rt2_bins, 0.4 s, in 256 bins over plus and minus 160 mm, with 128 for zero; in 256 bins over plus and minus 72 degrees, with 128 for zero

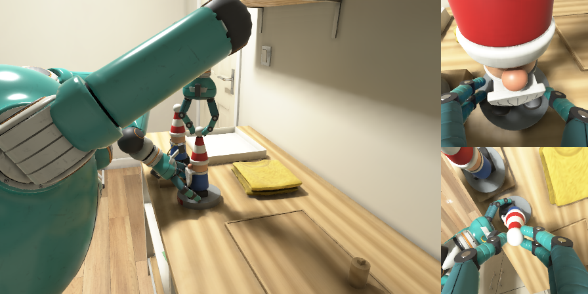R 443 42 223, 0 0 -100, 82 -57 0, 18, tips 0 -18 145, 12 17 146, -12 16 146. L 428 45 40, 70 -20 -68, -33 -94 -7, 92, tips 0 55 146, 12 -54 147, -12 -54 146. Base. Camera 43 -727 499, 49 80 -35, 86 -51 3

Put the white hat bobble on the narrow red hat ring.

0 129 129 128 128 128 47 249 128 128 128 128 128 128 128 128 128 128 128 128 128 128 128 100 128 128 128 128 128 128 128 128 128 128 128 128
